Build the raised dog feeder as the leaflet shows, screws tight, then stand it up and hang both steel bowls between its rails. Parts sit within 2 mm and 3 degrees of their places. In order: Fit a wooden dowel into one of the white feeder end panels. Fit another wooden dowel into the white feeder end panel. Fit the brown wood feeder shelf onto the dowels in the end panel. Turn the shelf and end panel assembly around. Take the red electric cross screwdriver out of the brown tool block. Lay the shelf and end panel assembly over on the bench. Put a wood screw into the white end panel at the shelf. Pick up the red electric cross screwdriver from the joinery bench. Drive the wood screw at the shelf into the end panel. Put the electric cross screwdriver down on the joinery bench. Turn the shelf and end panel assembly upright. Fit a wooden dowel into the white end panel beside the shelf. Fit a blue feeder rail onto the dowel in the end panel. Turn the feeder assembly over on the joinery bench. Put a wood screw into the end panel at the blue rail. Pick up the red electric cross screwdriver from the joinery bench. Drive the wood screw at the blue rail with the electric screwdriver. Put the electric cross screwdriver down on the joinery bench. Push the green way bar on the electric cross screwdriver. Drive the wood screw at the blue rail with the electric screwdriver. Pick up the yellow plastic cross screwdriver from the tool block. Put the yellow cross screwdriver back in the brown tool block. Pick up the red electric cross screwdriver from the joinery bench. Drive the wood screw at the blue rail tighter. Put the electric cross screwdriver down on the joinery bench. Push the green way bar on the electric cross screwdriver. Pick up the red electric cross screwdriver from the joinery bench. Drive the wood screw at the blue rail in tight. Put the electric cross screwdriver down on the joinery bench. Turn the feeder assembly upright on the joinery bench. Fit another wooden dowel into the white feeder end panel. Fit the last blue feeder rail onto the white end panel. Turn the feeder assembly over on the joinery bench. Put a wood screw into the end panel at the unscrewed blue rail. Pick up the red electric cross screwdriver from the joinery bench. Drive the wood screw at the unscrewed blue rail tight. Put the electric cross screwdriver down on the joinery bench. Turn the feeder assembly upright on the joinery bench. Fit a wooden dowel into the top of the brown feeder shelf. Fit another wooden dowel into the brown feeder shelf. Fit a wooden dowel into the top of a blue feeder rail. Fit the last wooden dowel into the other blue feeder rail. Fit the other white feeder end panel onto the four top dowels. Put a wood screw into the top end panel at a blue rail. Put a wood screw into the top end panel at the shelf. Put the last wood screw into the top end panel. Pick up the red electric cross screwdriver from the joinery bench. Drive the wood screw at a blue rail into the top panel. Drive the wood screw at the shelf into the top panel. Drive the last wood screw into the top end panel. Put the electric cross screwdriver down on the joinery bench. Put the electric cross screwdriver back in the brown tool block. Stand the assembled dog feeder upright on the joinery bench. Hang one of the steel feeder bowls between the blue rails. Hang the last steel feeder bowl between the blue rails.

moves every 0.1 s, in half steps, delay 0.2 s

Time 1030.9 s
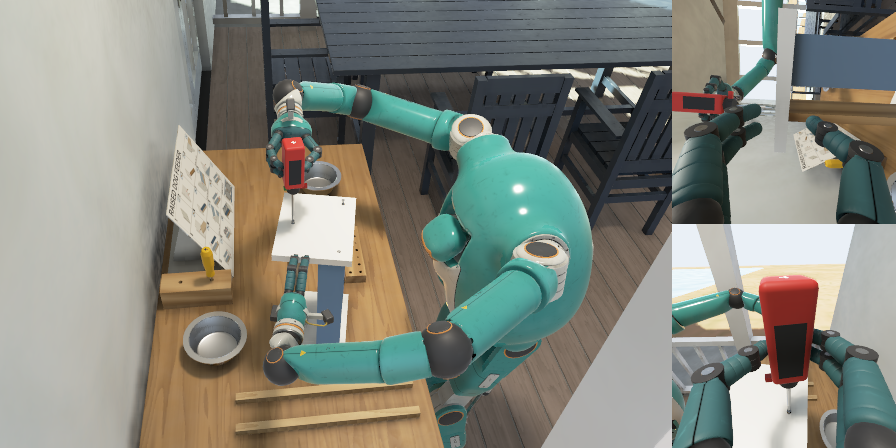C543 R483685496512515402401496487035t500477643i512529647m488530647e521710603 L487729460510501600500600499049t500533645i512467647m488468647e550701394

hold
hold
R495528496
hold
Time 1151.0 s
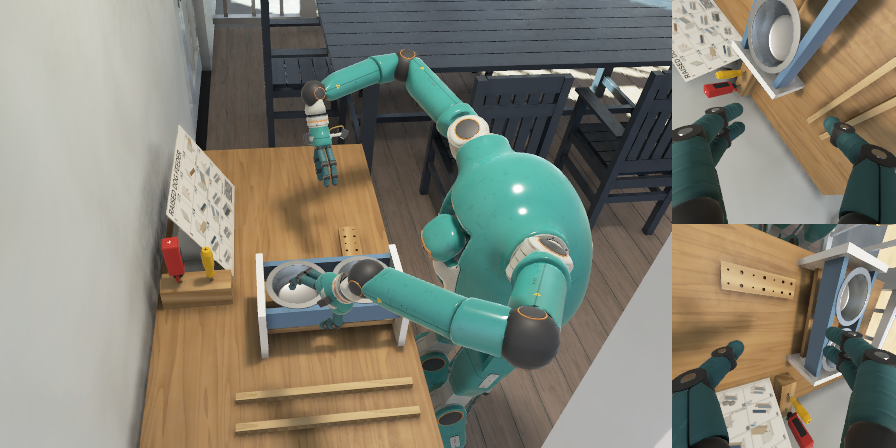C543 R498754577516585450523447418090t500446646i512553647m488552647e557699638 L493743450455581539557559443089t500554646i512447647m488447646e576677383

R490506544497508492500
R493504525
R497502512499502498500
hold
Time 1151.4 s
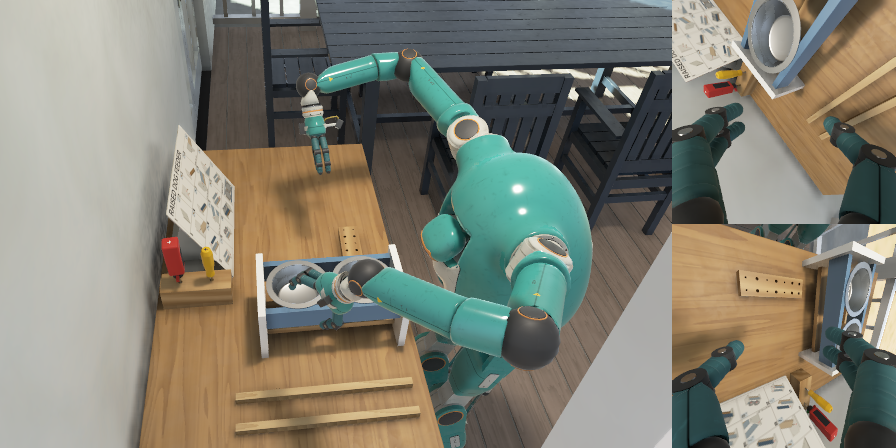C543 R496755588518582446515444419090t500446646i512553647m488552647e558699638 L493743450455581539557559443089t500554646i512447647m488447646e576677383

hold
R500500500
hold
hold
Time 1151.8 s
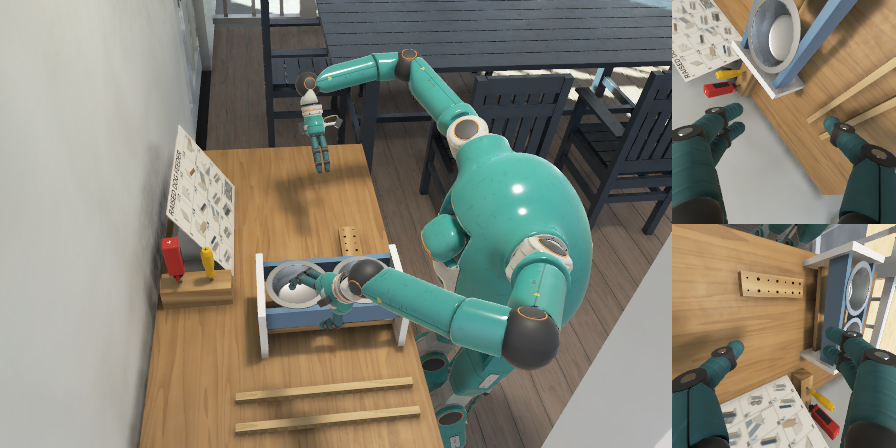C543 R495756589517582445515443419090t500446646i512553647m488552647e558699638 L493743450455581539557559443089t500554646i512447647m488447646e576677383

hold
hold
hold
hold
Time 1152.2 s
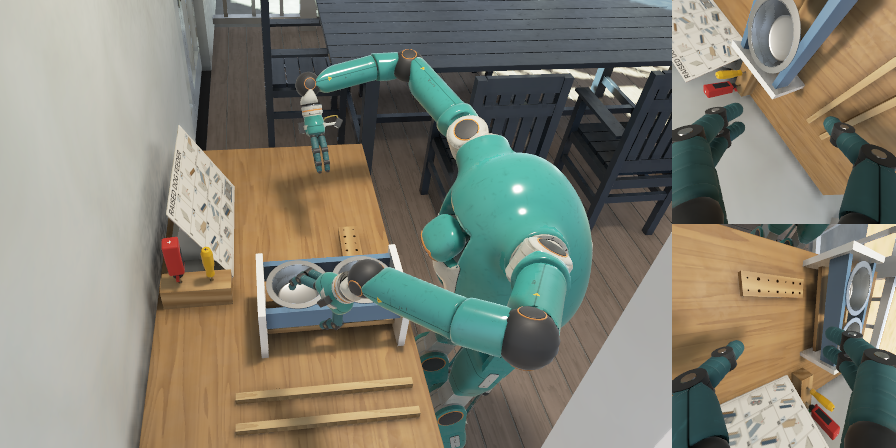C543 R495756589517582446515443419090t500446646i512553647m488552647e558699638 L493743449455581539557559443089t500554646i512447647m488447646e576677383

hold
hold
hold
hold
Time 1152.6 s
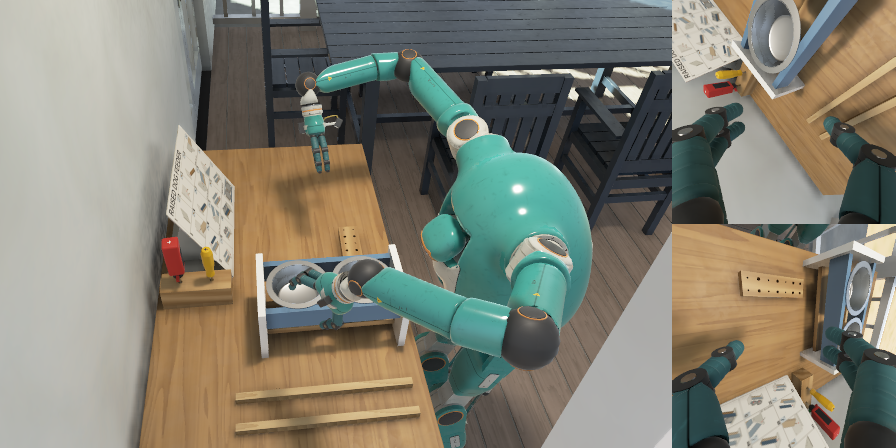C543 R495756589517582446515443419090t500446646i512553647m488552647e558699638 L493743449455581539557559443089t500554646i512447647m488447646e576677383

done
